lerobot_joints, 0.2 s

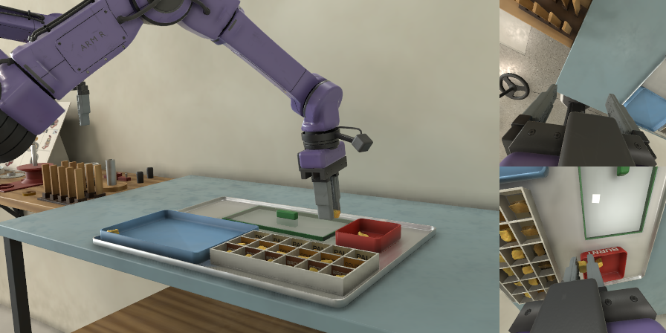R joints 145 36 -30 78 4 -56 -99, 455 -635 72, 7 -9 -99, 96 -26 9, 18. L joints 136 -9 28 57 16 -96 57, 586 39 230, 0 0 -100, 0 -100 0, 94. Torso joints 684. Base. Camera -494 -815 327, 93 33 -17, 33 -94 -3
{"right_j1.pos": 145.1, "right_j2.pos": 36.0, "right_j3.pos": -30.1, "right_j4.pos": 77.8, "right_j5.pos": 4.4, "right_j6.pos": -56.1, "right_j7.pos": -98.8, "right_grip.pos": 20, "left_j1.pos": 135.9, "left_j2.pos": -8.5, "left_j3.pos": 27.6, "left_j4.pos": 56.6, "left_j5.pos": 15.9, "left_j6.pos": -96.4, "left_j7.pos": 57.3, "left_grip.pos": 100, "t1.pos": 683.9, "forward.pos": 0.0, "left.pos": 0.0, "turn_left.pos": 0.0}

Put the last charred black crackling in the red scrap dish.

{"right_j1.pos": 137.0, "right_j2.pos": 43.5, "right_j3.pos": -26.4, "right_j4.pos": 61.8, "right_j5.pos": 5.1, "right_j6.pos": -59.9, "right_j7.pos": -102.3, "right_grip.pos": 18, "left_j1.pos": 135.9, "left_j2.pos": -8.5, "left_j3.pos": 27.6, "left_j4.pos": 56.6, "left_j5.pos": 15.9, "left_j6.pos": -96.4, "left_j7.pos": 57.3, "left_grip.pos": 100, "t1.pos": 684.3, "forward.pos": 0.0, "left.pos": 0.0, "turn_left.pos": 0.0}
